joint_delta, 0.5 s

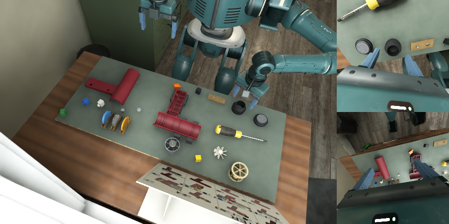R joints 121 51 -88 127 -59 98 -102, 307 -173 264, 0 0 -100, 0 100 0, 110. L joints 85 59 -88 127 -94 90 -137, 355 213 84, 0 0 -100, -43 -90 0, 71. Torso joints 345. Base. Camera 973 99 839, -51 -16 -85, -36 93 3

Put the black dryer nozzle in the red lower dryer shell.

R499500499501499499500500 L485492467496460473509500 B500500500
